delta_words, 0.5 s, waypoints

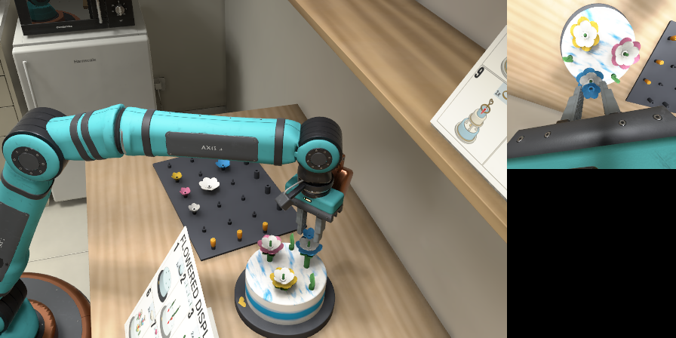R 129 784 803, 0 100 0, -81 0 59, 29. Camera 982, 1 61 79, 100 -1 0

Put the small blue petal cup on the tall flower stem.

R down 18 near 1 close 1
